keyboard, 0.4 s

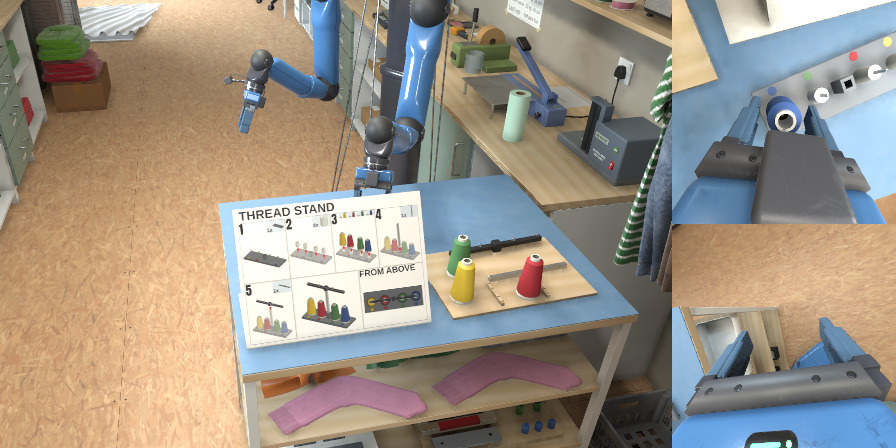R -296 883 1955, -29 91 -29, -18 24 95, 94. L 102 885 1410, -11 88 -46, -97 0 22, 64. Base. Camera 1836, 1 54 84, 100 -2 0

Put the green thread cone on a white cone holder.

L> d1 r26
